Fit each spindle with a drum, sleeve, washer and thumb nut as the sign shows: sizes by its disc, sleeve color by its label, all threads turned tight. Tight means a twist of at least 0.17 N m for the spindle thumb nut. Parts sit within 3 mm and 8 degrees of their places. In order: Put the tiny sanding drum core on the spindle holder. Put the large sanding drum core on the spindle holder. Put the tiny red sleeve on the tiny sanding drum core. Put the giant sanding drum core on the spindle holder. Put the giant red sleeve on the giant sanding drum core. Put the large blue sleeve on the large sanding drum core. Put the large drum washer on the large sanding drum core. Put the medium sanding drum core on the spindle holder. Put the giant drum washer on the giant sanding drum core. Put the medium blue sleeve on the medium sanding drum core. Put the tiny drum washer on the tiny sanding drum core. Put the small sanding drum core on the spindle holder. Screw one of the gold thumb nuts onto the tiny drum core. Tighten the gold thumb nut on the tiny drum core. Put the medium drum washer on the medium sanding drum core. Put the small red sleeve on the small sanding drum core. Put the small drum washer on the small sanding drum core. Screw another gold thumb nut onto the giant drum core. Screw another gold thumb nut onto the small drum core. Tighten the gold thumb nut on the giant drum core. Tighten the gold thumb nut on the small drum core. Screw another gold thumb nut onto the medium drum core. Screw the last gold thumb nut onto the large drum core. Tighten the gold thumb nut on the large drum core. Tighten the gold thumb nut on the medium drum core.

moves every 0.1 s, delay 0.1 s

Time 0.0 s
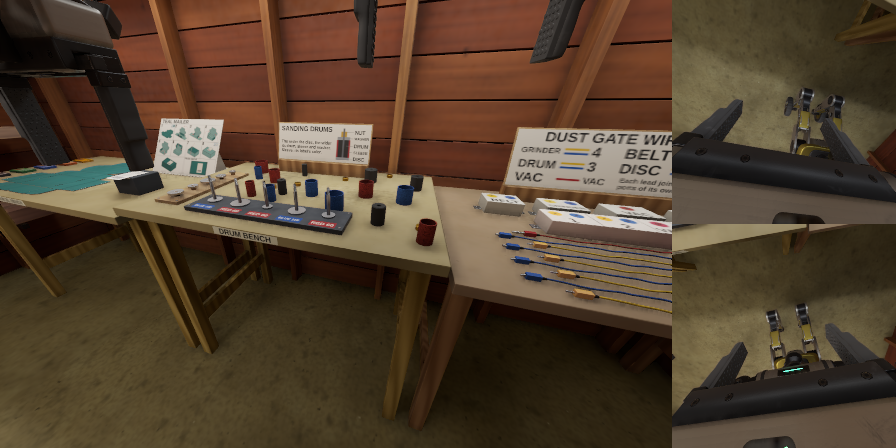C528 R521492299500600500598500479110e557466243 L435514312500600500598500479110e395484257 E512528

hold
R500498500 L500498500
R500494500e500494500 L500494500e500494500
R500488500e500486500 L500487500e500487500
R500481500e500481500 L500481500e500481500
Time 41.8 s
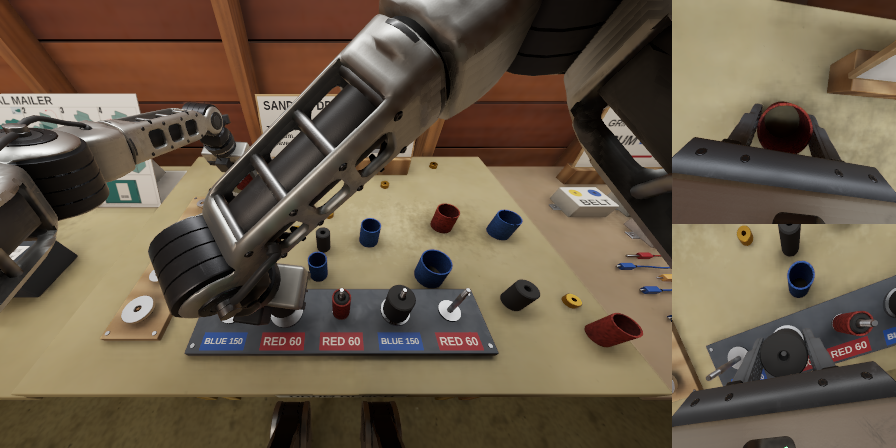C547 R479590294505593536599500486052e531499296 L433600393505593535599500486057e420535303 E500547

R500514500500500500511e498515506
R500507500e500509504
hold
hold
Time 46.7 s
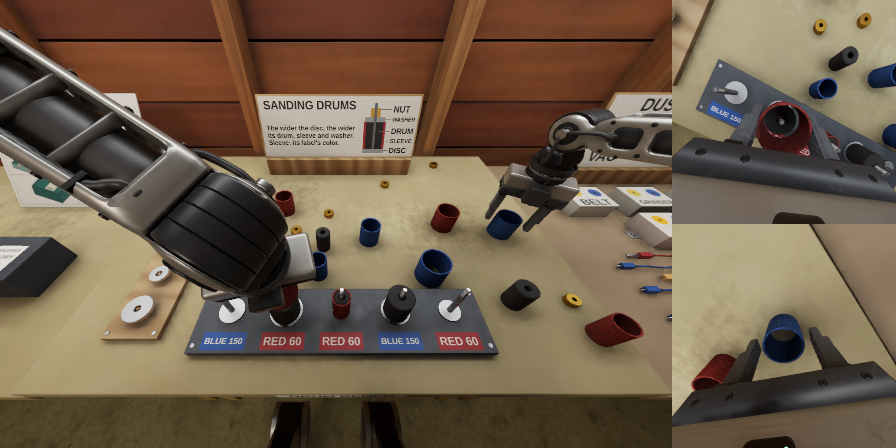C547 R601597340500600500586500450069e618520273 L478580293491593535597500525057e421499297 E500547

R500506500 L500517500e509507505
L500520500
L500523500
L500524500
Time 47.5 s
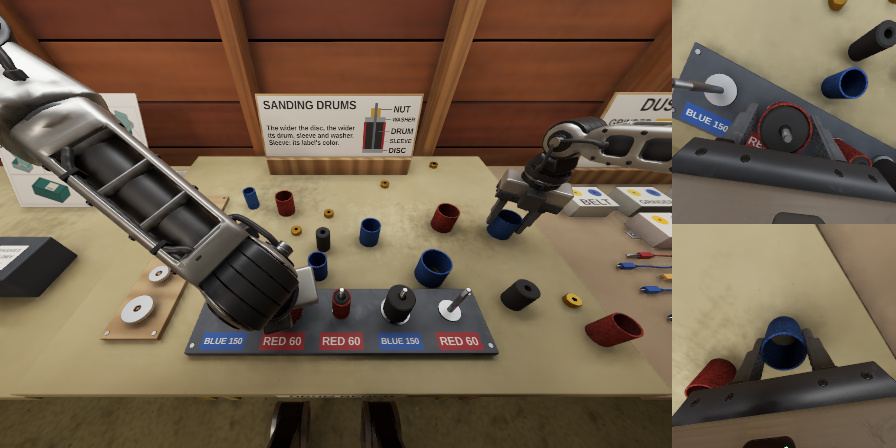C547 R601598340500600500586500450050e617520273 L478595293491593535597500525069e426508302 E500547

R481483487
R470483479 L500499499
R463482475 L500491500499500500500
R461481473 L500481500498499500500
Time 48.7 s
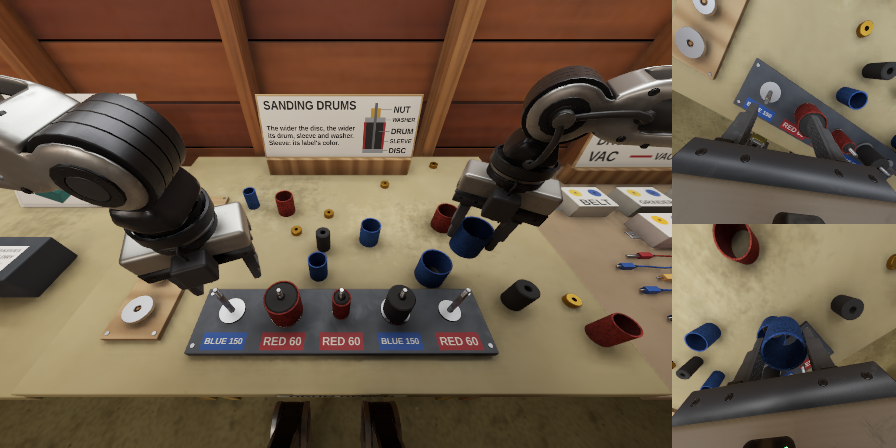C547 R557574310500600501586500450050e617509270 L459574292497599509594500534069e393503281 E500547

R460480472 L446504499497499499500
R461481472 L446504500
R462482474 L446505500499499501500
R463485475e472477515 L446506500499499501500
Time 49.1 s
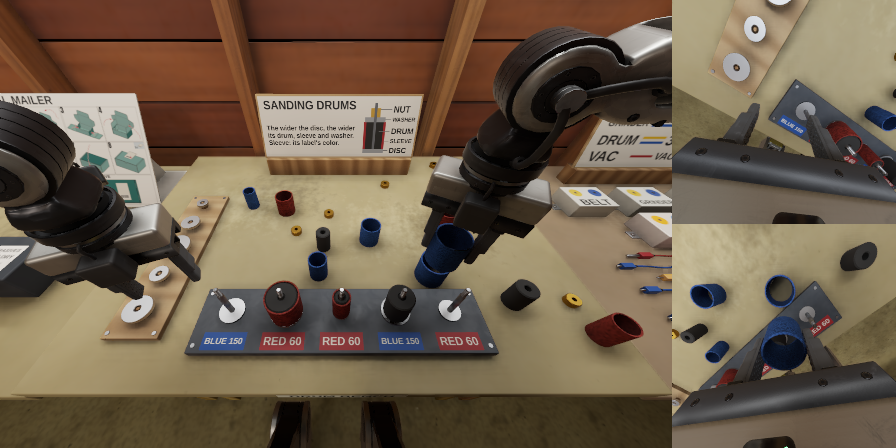C547 R538565297500600501586500450050e606499278 L433576291499600505593499536066e372521250 E500547

R469497479e474482514 L449512500498499500500
R478508484 L456520500498499500500
R488513492 L470527500497499501500
R495512497 L484528500498499501500
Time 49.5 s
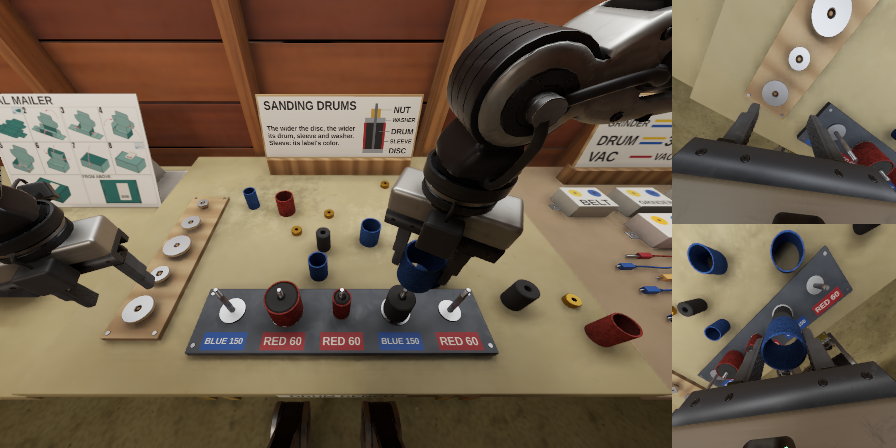C547 R528566290500600500586500450050e599494283 L416582291500600502593499537066e370530235 E500547

R499508500 L494523500499499500500
R500504501 L499515500499500500500
L500507500
R501501500 L500502500
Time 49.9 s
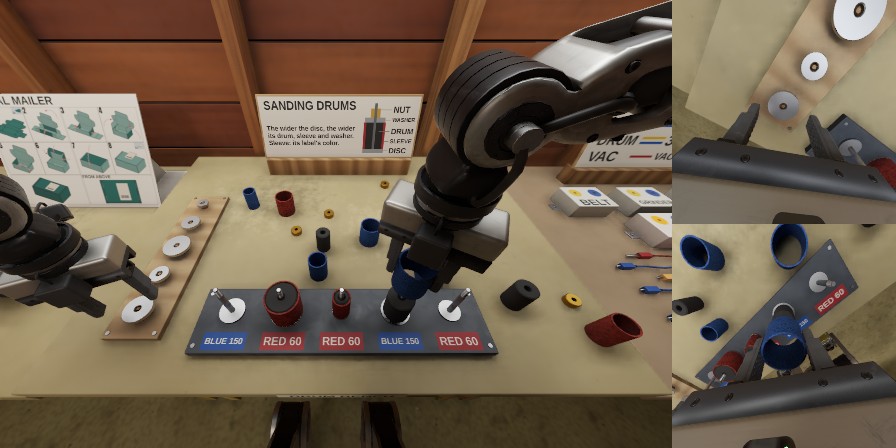C547 R527569290500600500586500450050e597495285 L413591291500600500593500537066e370531234 E500547

L500501500
R500500500
hold
hold
hold
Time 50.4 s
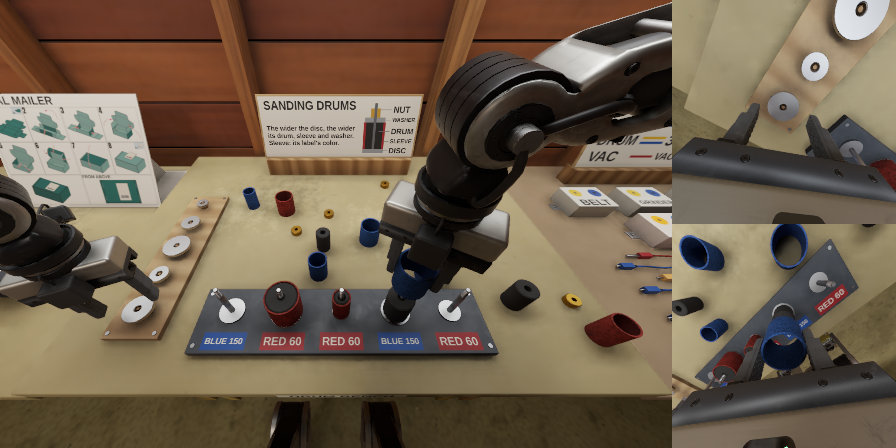C547 R528569290500600500586500450050e597495285 L413591291500600500593500537066e370531234 E500547

R500507500 L500508500
R500515500 L499515501
R499521500 L498516501
R499523500 L499513500
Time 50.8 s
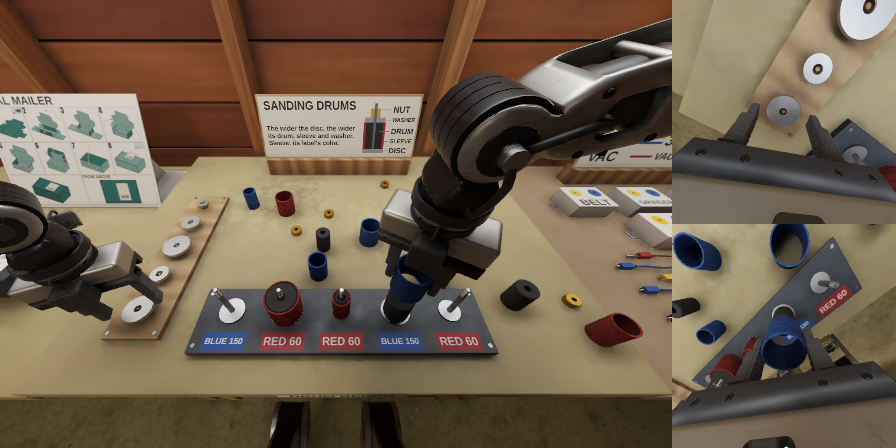C547 R528573290500600500586500449050e597497286 L413595291500600500593500537066e370531234 E500547

R500520500 L500508500
R500517500e495504505 L500503500500499500479
R500517500
R500520500
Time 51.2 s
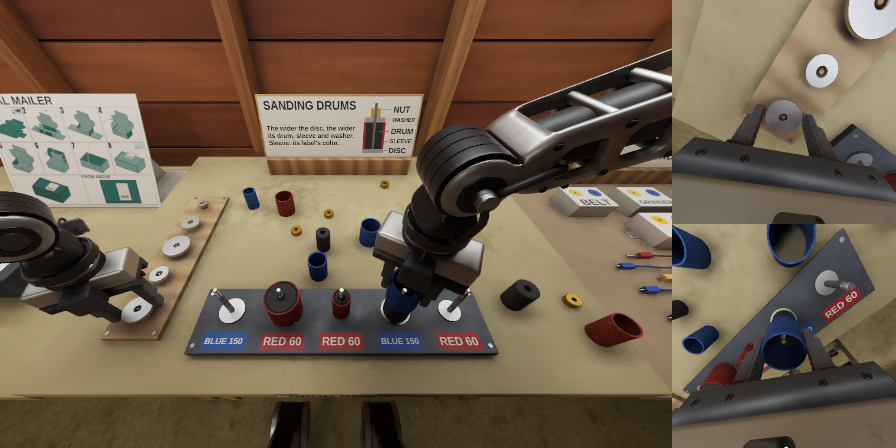C547 R527582290500600500586500450050e595500289 L413598291500600500592500538047e370531235 E500547

R500523500
R500524500
R500519500
R500513499500500500512 L500498500
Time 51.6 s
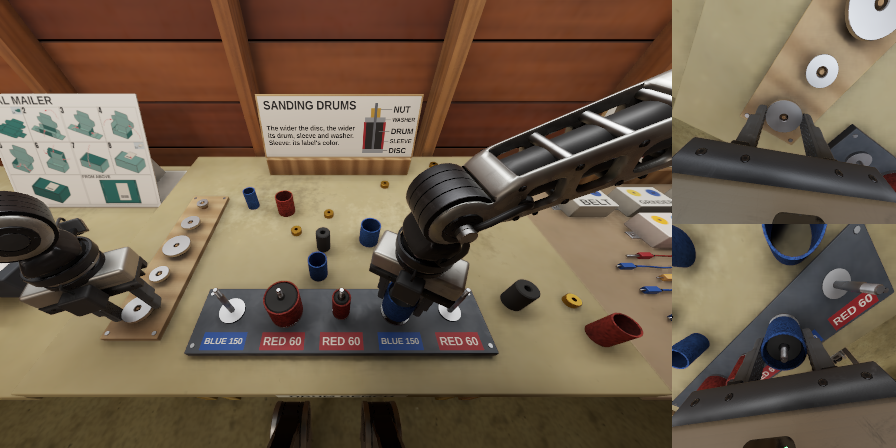C547 R527591290500600500586500450050e593505293 L413598291500600500592500538048e370531234 E500547

R500506500 L500490500
R500502500 L500480500
L500466500
R500499500 L503455500
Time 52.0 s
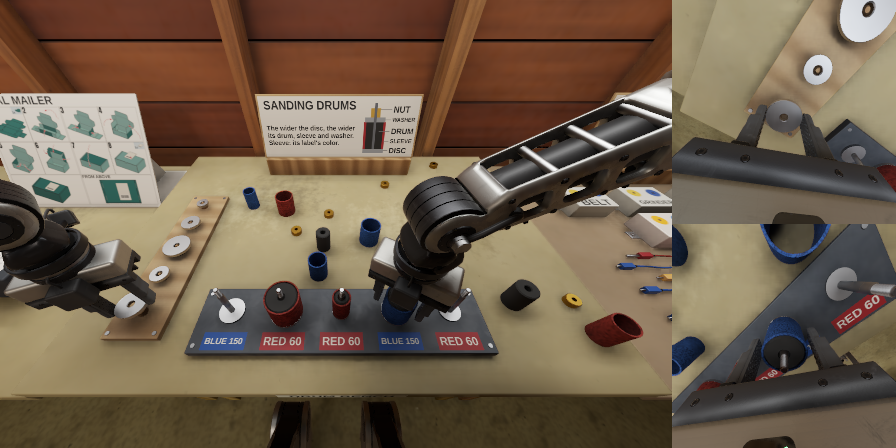C547 R527594290500600500586500450062e592507294 L413590291500600500592500538048e370531233 E500547

R500492500 L516455500
R500482500501500499500 L531462500
R501470501502500499500 L544478501
R504462501502500499500e509477483 L552492500e508472549
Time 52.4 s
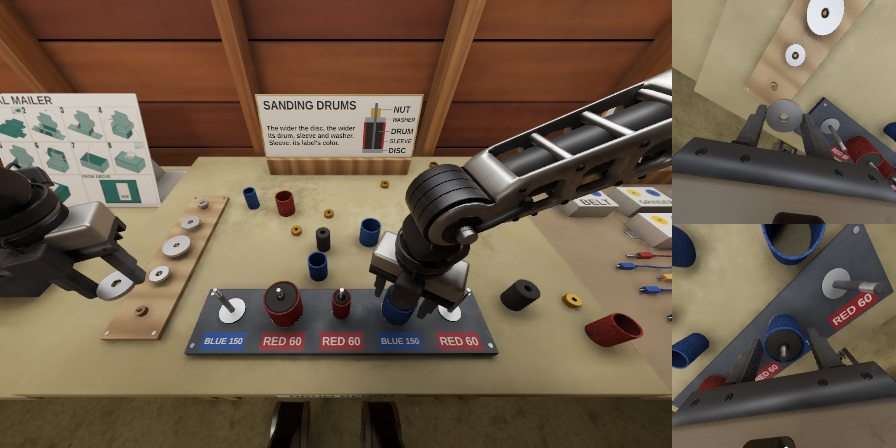C547 R527588290501600501586500450062e592505293 L422574291500600500592500538048e370528239 E500547

R518464503502500499500e521481475 L556499499e516469554
R533473504503500498497 L557500500e522470557
R544489505503500498500 L558501500e530472558
R549502506503500498500 L558502500e540474558
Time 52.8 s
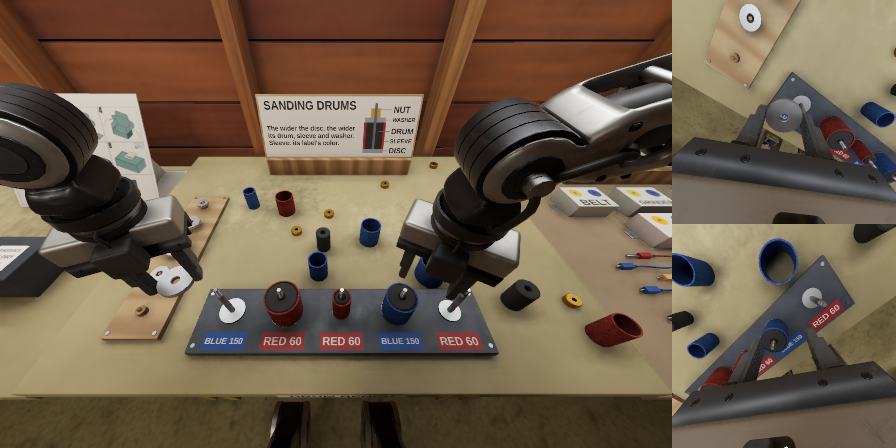C547 R540575292503600506586500450059e606499279 L449574291499600500592501538048e381512268 E500547

R550508506503500498500 L557501500e546477554
R550509506502500498500 L557501500e551481549
R550509506502500498500e535539454 L557501501e554485543
R551509506503500498497 L558500501e557489537
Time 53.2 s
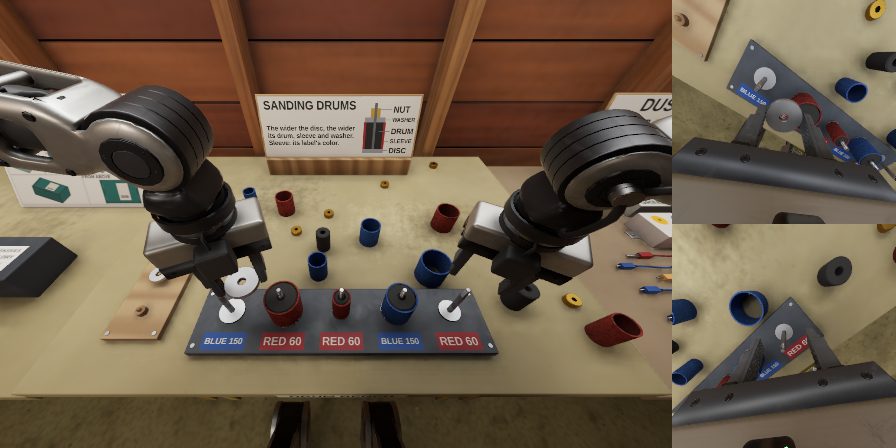C547 R561578294505599509586500450059e623512260 L473574291499600500592501538048e403503289 E500547

R550510505503500498500 L558500500e558492531
R547509505503500498500 L557500500e558494525
R540508505502501498500 L556501501e557498519
R531509504 L556501501e557500513
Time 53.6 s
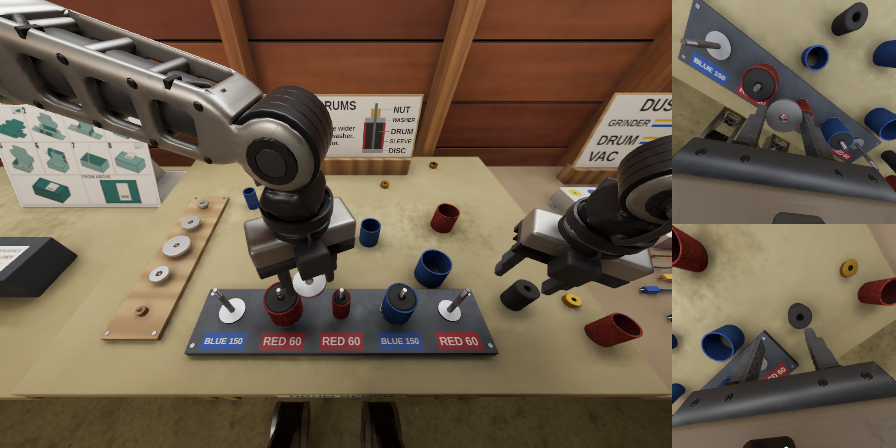C547 R581583296507599513586501449056e630526240 L497574291499600499592501538048e428501300 E500547

R518509503501500499500 L555501500e555501508
R508509501 L554500500
R503506500 L547500500
L538501501
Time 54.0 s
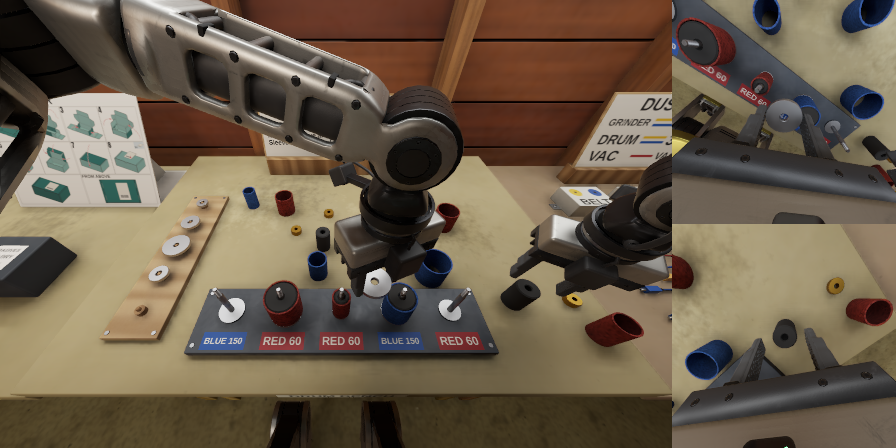C547 R586586297508599513586500450056e630529236 L518574290499600499592501538048e446501302 E500547

L525503501
L515504501
L507504501
L502503500
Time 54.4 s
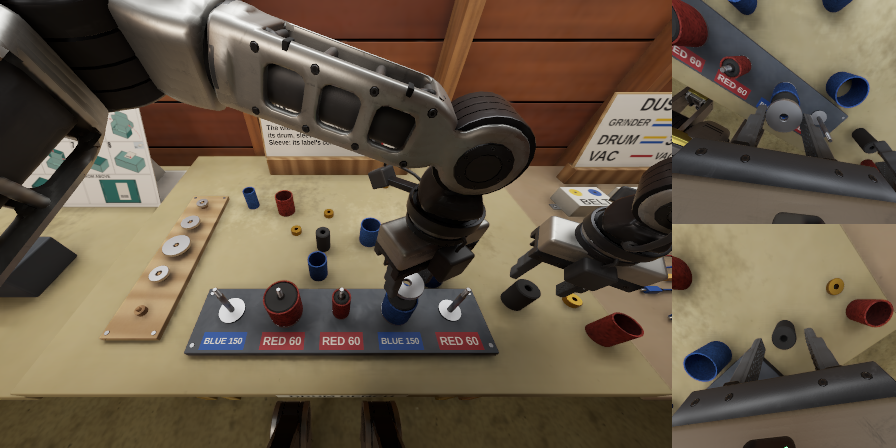C547 R586586297508599514586500449056e630530236 L528576290500600499592500538048e458504302 E500547

hold
L499501500
hold
hold
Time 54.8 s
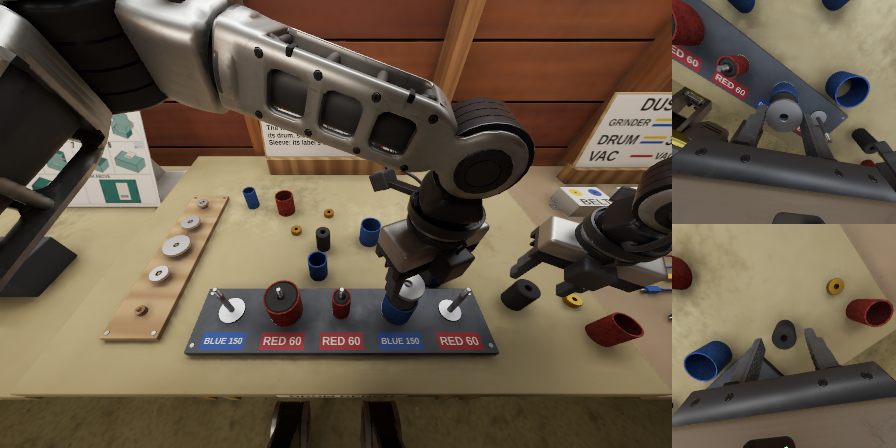C547 R586586297508599514586500449056e630530236 L528576290500600500592500538048e458504302 E500547

hold
R500509500 L500506500
R500517500 L500511500
R500523500 L500514500
R500525500 L500514500
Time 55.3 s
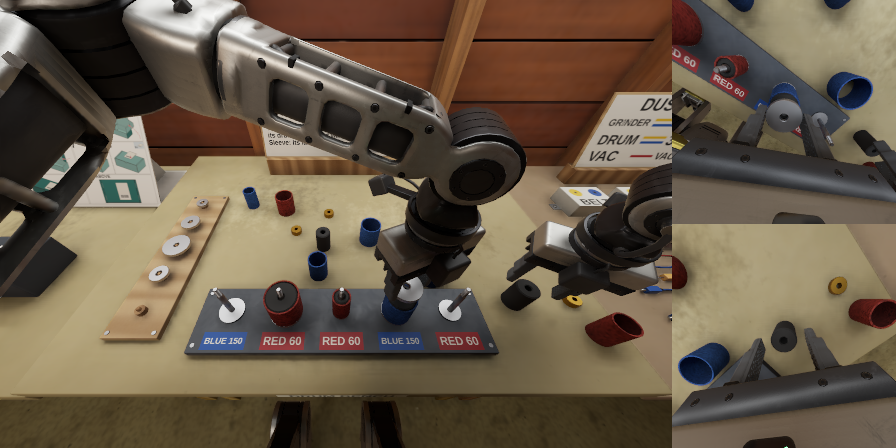C547 R586589297508599513586500449056e630530236 L528578290500600499592500538048e459505303 E500547

R499521500 L500514500
R500515500 L500512500
R500507500 L500507500
hold
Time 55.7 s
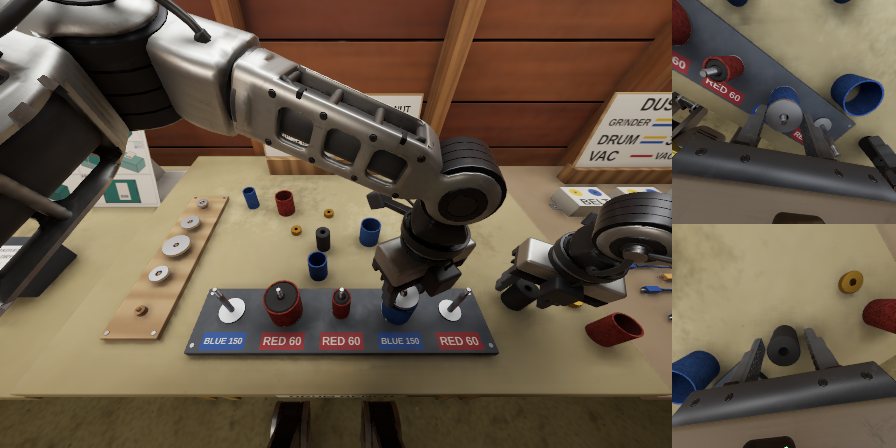C547 R586598297508599514586500449056e630529238 L527584290500600500592500538048e460508303 E500547

R500500500
R500500500500500500477 L500500500500500500512
hold
hold
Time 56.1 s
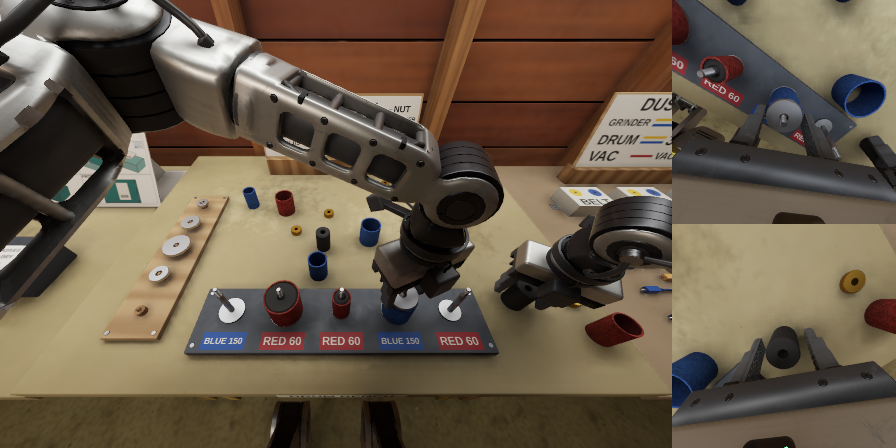C547 R586599297508599514586500449048e630529238 L528585290500600500592500538060e460509303 E500547

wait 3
L500499500
L499491500
R500498500 L497482501e494486497
R500490500500498500500 L486474504e482483498
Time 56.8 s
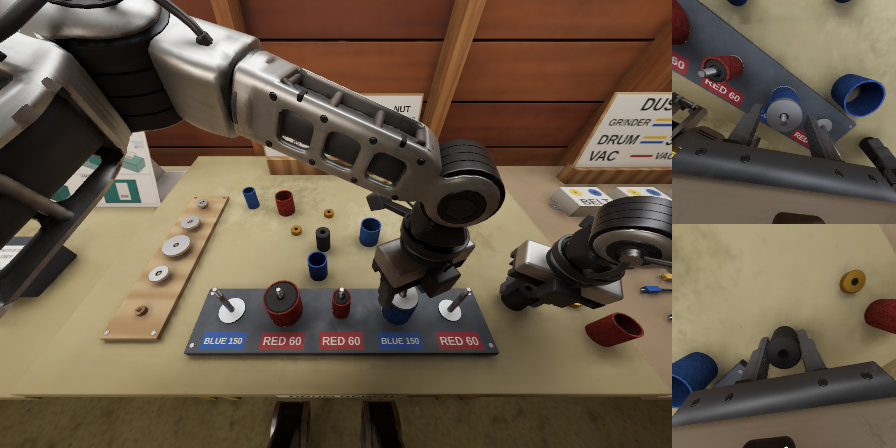C547 R586599297508599513586500449038e630529238 L527582290500600500592500538060e459506303 E500547

R500479500500495500500 L472472508500500500503e468484499
R499465500500492500500 L459483513
R498453501500489499500 L451496515
R497447500500487499500 L447503516
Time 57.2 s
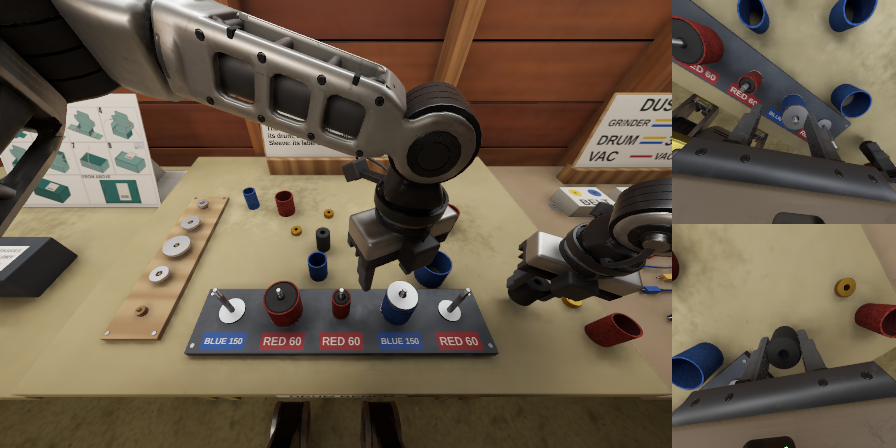C547 R586588297506599514590500457038e630530235 L514574295500600500592500538060e441502303 E500547

R492447500500485500500 L447505516500500500505
R477457499500484500500 L447505516e448503488
R460470499499483500500 L447505516
R449485498499484500500e491473543 L447505517
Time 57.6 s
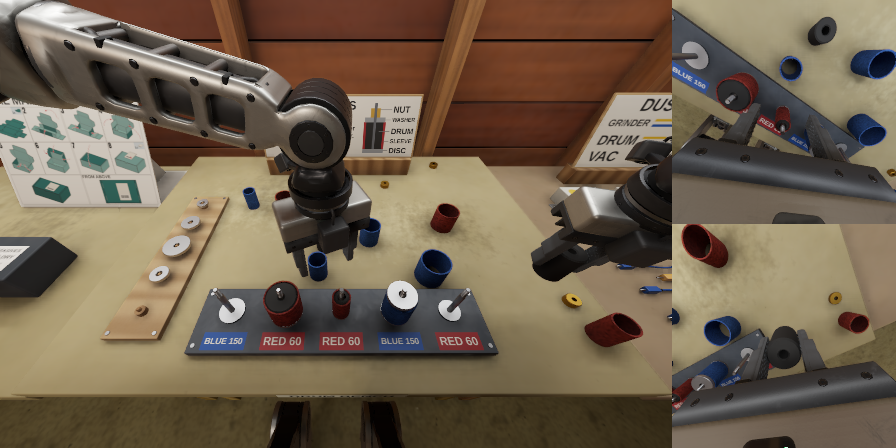C547 R581569297504599516597500476038e630526238 L494575301501600500592499538065e423504300 E500547

R444496498500485500500e486473548 L447505516
R442502497500485501500e478471551 L448505516
R442501498500485501500 L448504516500500501504
R442501498500486501500 L447505516
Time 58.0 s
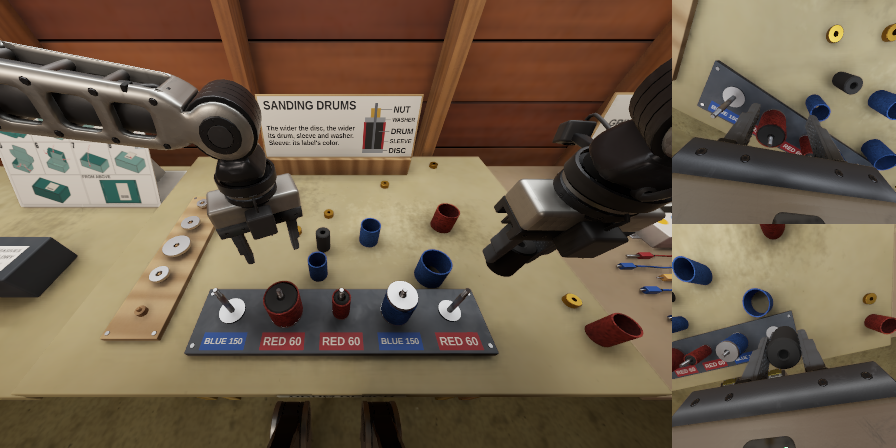C547 R558566296501599516600499499038e624513259 L471577308501600500592499538065e402507291 E500547

R443501498500486500500 L447505517
R442501498500486500500e453476547 L447505516
R442501498500486501500e448480541 L448504516
R442501498500486501500e446486536 L448504516
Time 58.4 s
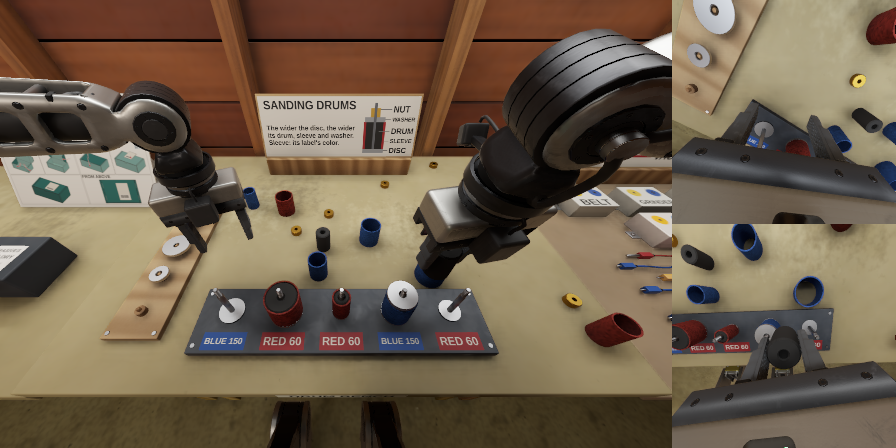C547 R534566295498599515598499520038e606503281 L449580315500600500592500538069e387513278 E500547

R442501498500486501500e445491532 L448505517500500500503
R442500498500485501500e444494526 L448506516
R442500498500485501500e444497521 L451509515
R443501498500486501500e445500516 L462515512
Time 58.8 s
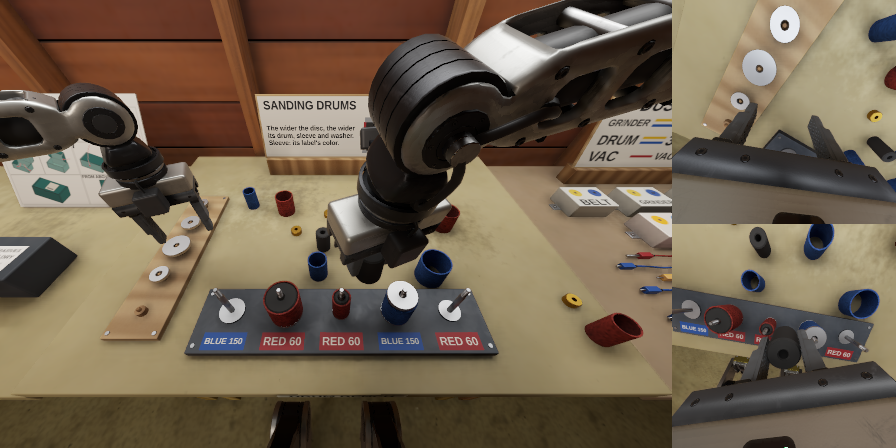C547 R506566293494599514590500544038e576498297 L424582323501600499592499538072e379519266 E500547

R443501499501486501500 L474520508
R443501499501486501500 L487519504
R443500499500485500500 L495514502
R444500499500485500500 L499508501
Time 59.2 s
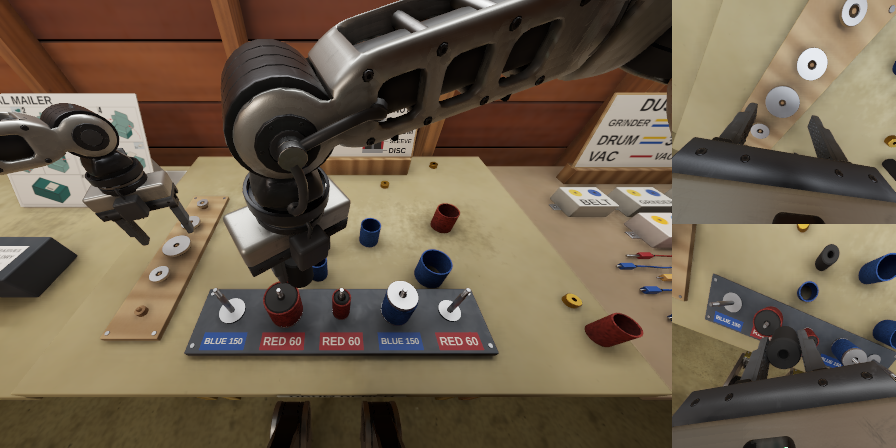C547 R481567292491599512579500562038e553500301 L414590326501600499592500538072e378521265 E500547

R445500499501486501500
R452501499501488501500
R461501500500491501500
R474503501500494501500
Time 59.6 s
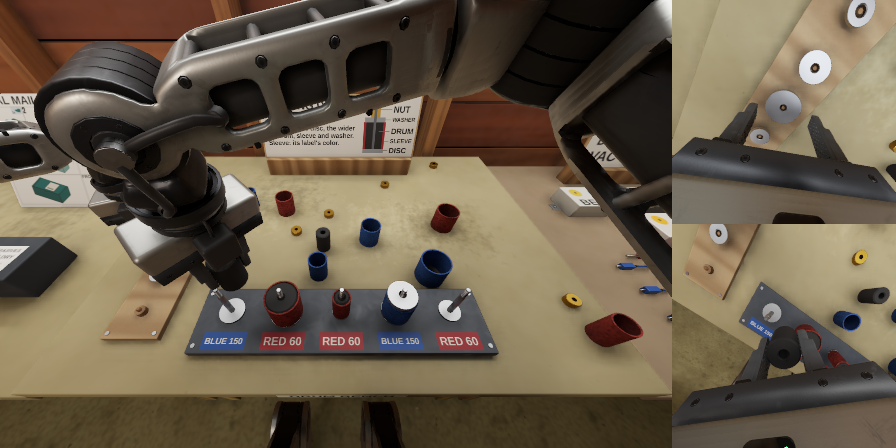C547 R461567291489599510566500575038e537503300 L414591326500600500592500538072e378522266 E500547

R485505501501496501500
R494505501
R498503502
R500502502
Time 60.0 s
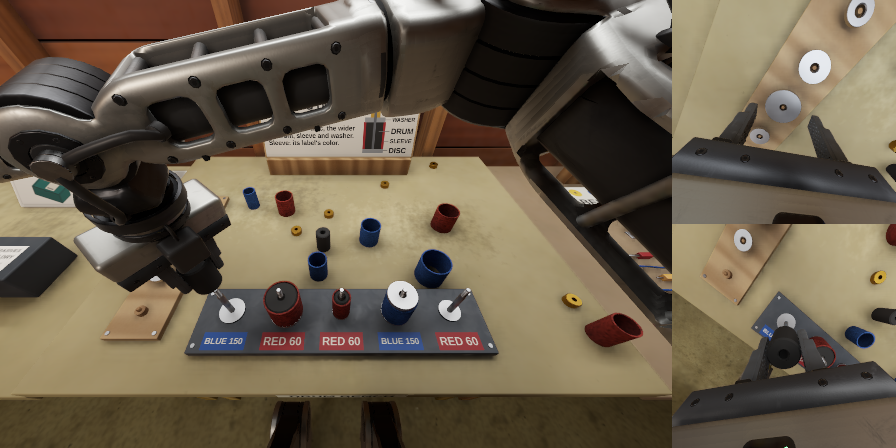C547 R453569291488599510561500579038e531506299 L414591326500600500592500538072e378521266 E500547

hold
R501500500
hold
hold
hold
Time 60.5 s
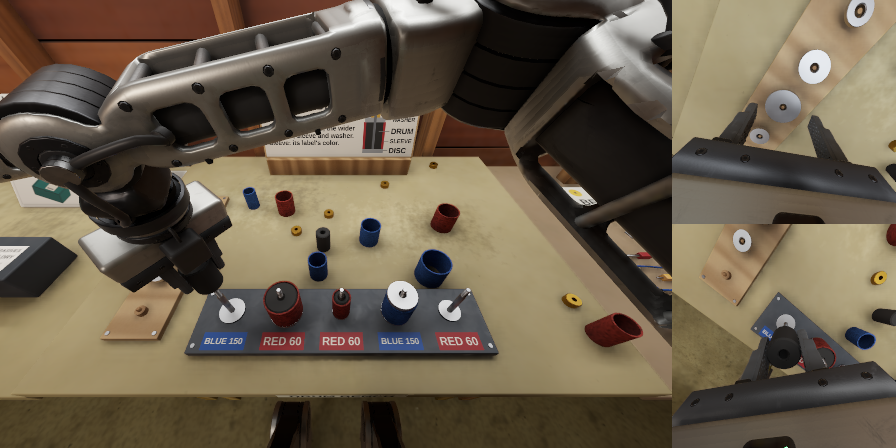C547 R453570292487599510561500579038e531506299 L414591326500600500592500538072e378521265 E500547

R500505500e499499499
R500511499
R501513499
R501513499
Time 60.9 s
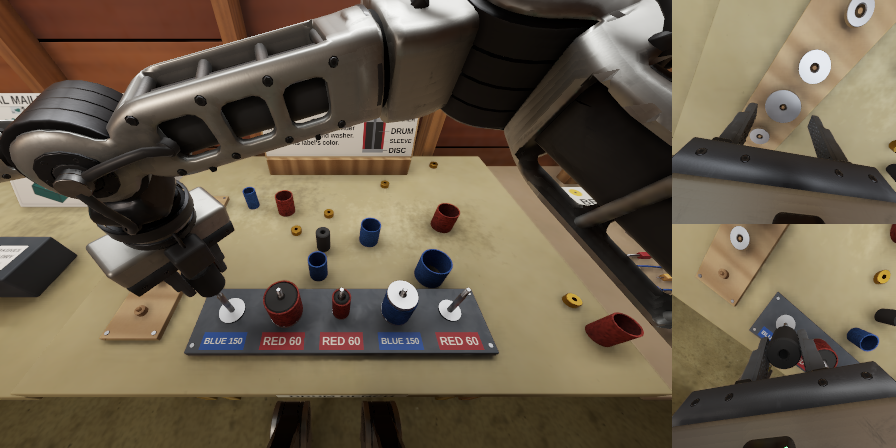C547 R454573291487599510561500579038e530507299 L414591326500600500592500538072e378521265 E500547

R500515500
R500519500
R500524500
R500528500
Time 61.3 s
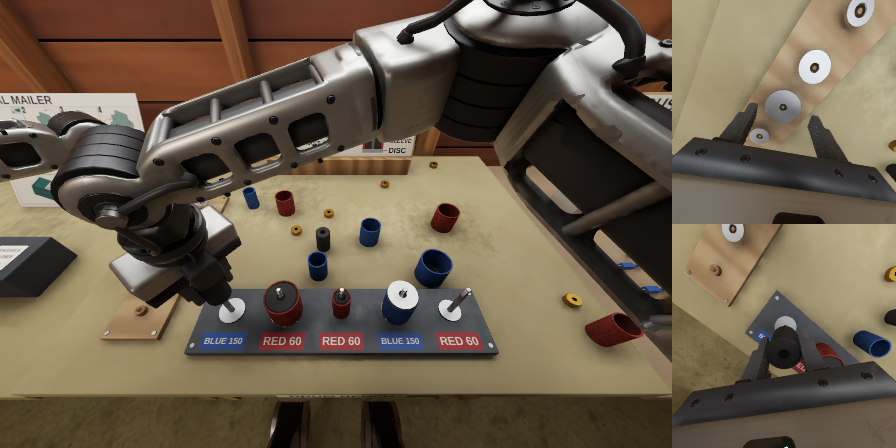C547 R454580291488599510561500579038e530509299 L414591326500600500592500538072e378521265 E500547

R501529500
R501527500 L500502500
R501521500 L500508500
R501514499500500499512 L499515500
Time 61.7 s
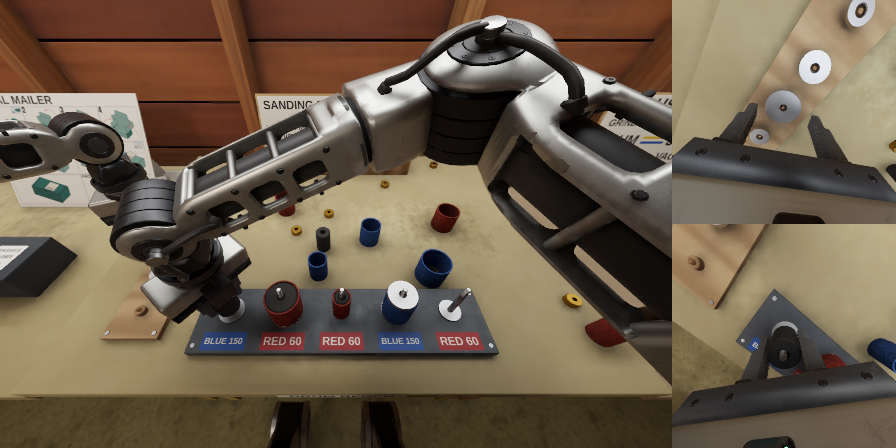C547 R453592292487599510561500579038e528515300 L414592326500600500592500538072e378522265 E500547

R501507499 L499516501e502501504
R500502500 L499513501
L499507501
R500498500 L499503500500501500480
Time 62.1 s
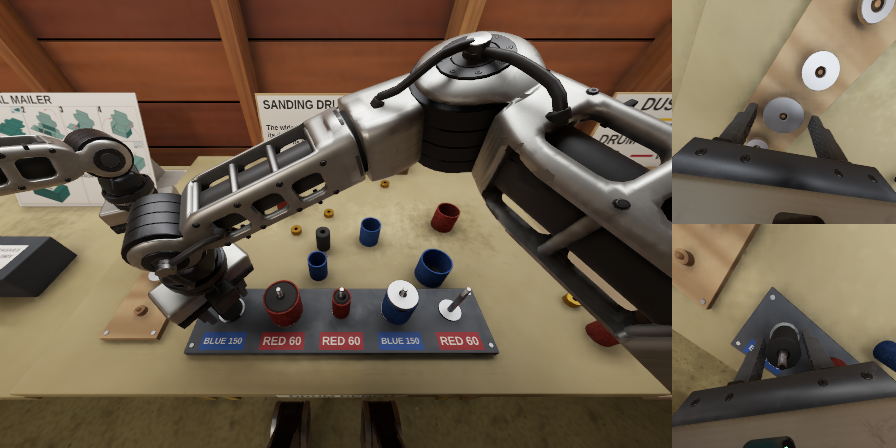C547 R454594291488599510561500579050e527517300 L413598327500600500592500538072e378522267 E500547

R500490500500501500500
R500480501500502500500
R501466502500504501500
R505457504501506501500
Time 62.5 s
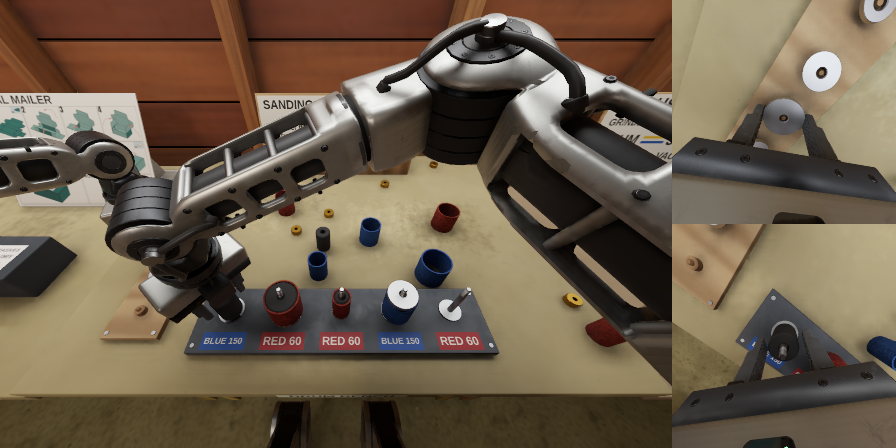C547 R454588292488599510563500578050e528515300 L413598327500600500593500537054e378522267 E500547

R519462513501507501500
R532475522501507501503 L500498500
R542490529501507502500e544489508 L502490499
R545502531502507501504 L505481498
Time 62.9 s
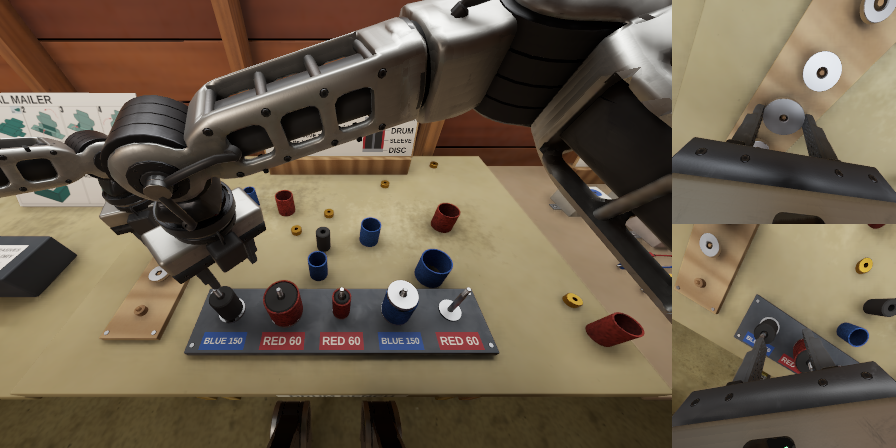C547 R463574298487598513571500571053e538506301 L413597326500600499593500537054e378522267 E500547

R546507531502507501500 L516474492
R546508531501506501500 L529471484
R547508532501506501500 L540475479
R547508532501506501503 L545482476
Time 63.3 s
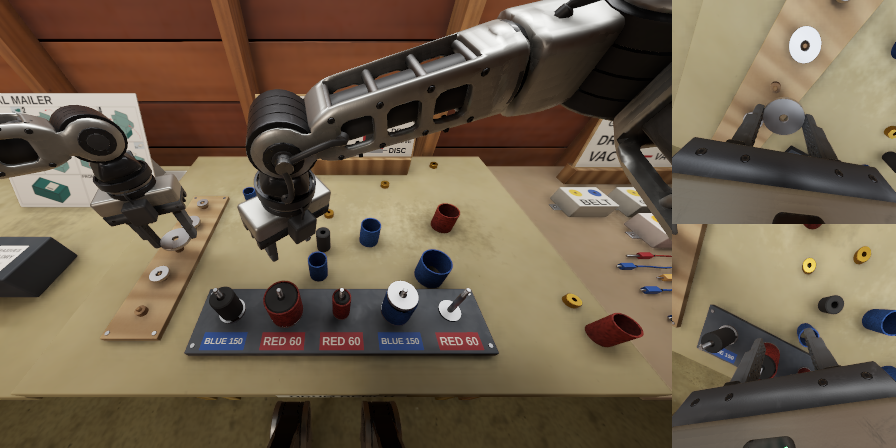C547 R483577312486598517577500564055e558506303 L422586322500600500593500537054e378520265 E500547

R546508531501506500500 L547485475500500500500
R546507531501506500500e539504492 L548485474e512486516
R545507531502507501500e537504490 L548485474e516483520
R544507530502507501504e534506489 L548486474e520483524
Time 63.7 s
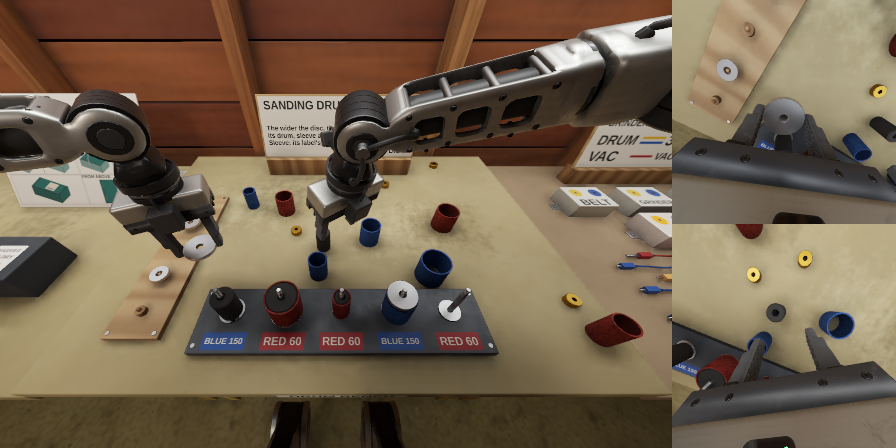C547 R503581325487597519583500556058e577509301 L442580311500600500593500537054e381516270 E500547

R538508526501505500500e527507490 L548486475e524482526
R531508521501504500500 L547486475
R519509513 L547486475
R509509506 L546488475
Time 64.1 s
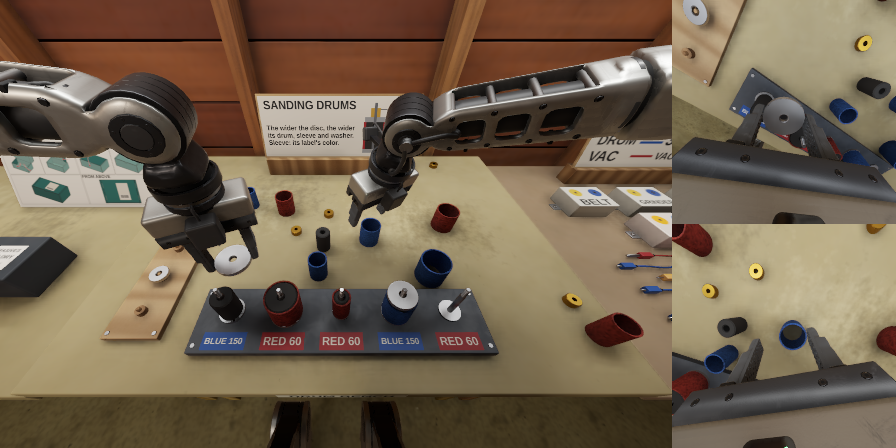C547 R519584335487597522587500550062e589512297 L463574300500600500593500537054e392508281 E500547

R503506503 L539496479
R501502501500501500500 L530504484
R500501500 L518510491
L508512496
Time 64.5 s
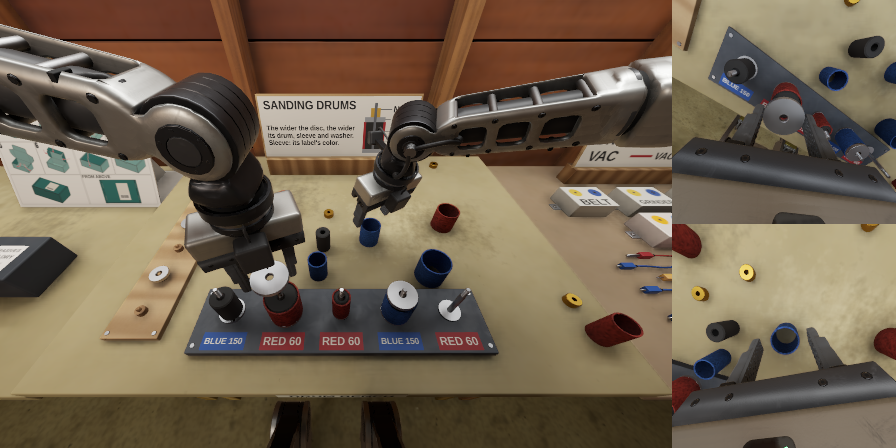C547 R520586336487597522587500549062e591513296 L478573291500600500593500537054e406502291 E500547

L501509499
L500505500500500500500
hold
hold
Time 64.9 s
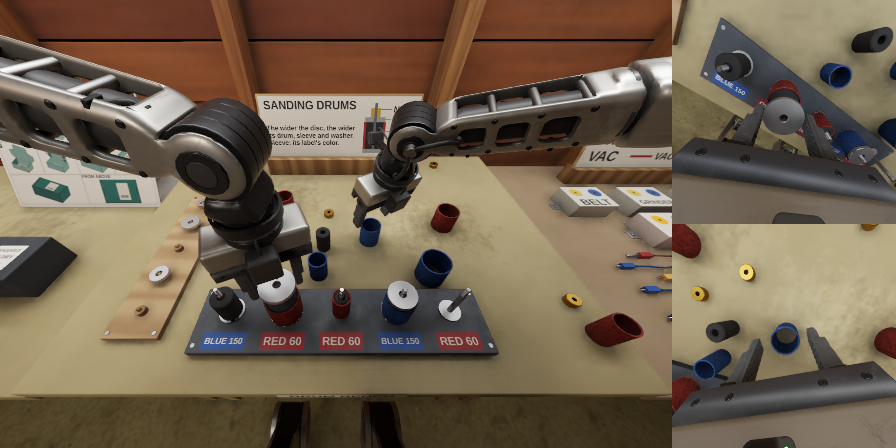C547 R520586336487597522587500549062e591513296 L479576291500600500593500537054e409504294 E500547

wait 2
L500501500
hold
L500500500
Le501496499
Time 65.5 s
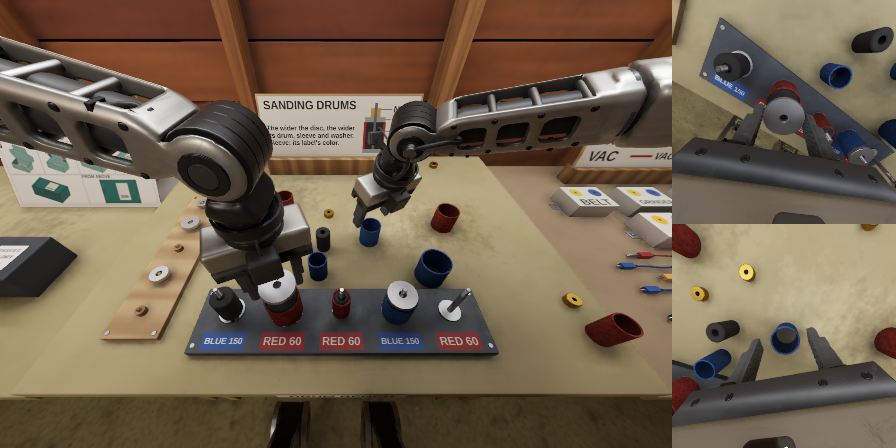C547 R520586336487597522587500549062e591513296 L479576291500600500593500537054e409504294 E500547

hold
hold
L499506500
R500501500 L499511500
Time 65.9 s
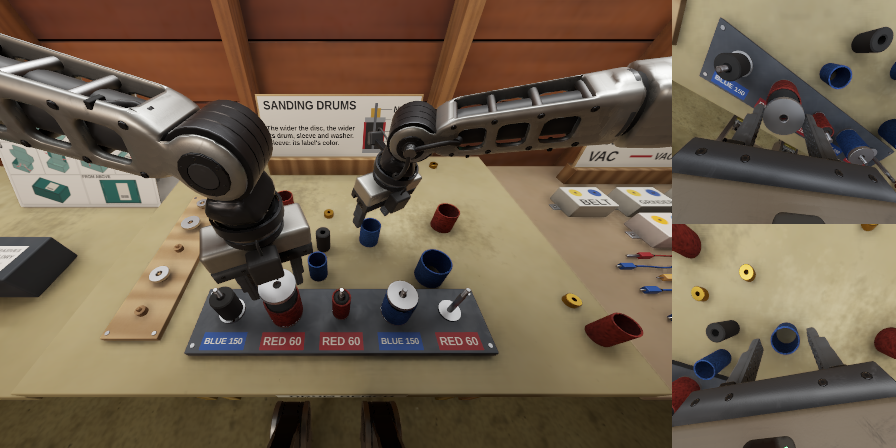C547 R520586336487597522587500549062e591513296 L479577291500600500593500537054e409503293 E500547

R500508500 L499514500
R500517501 L500514501
R499524501 L500513500
R499525501 L500511500500500500513
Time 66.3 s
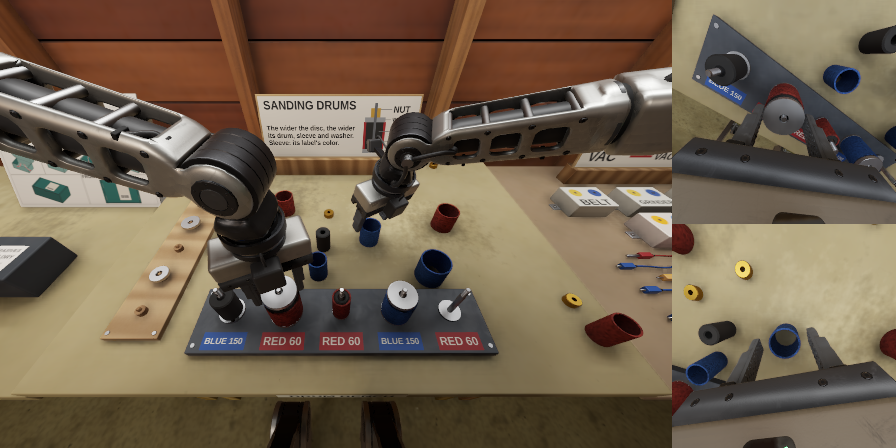C547 R520593336488597522587500549062e590517298 L479583291500600500593500537054e410507295 E500547

R500521501 L500507500
R500515501
R500508500
hold
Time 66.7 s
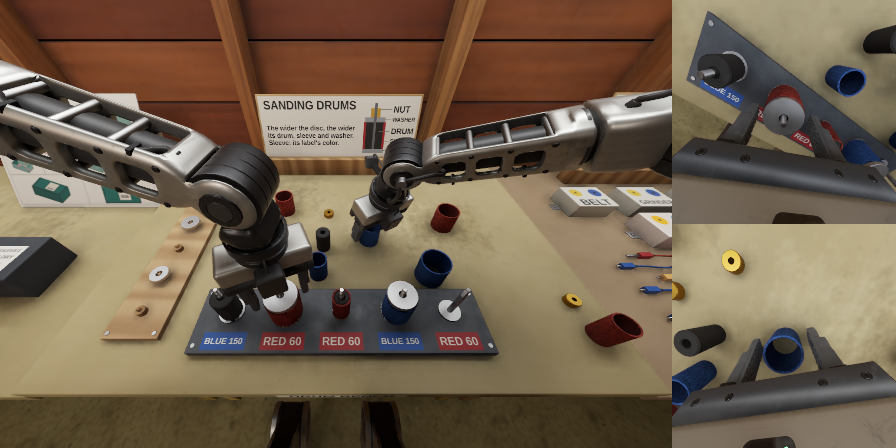C547 R520599337488597522587500549062e589520299 L479585291500600500593500537067e410508296 E500547

hold
R500499500500500500479
hold
hold
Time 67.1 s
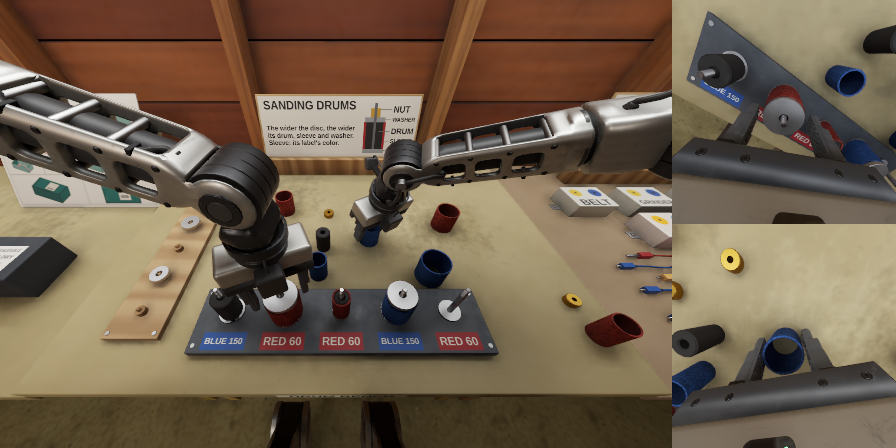C547 R520599337488597522587500549044e589520299 L479585291500600500593500537067e410508296 E500547

R500500500
L500499500
L499492501
L497484505500500500497
L490479515
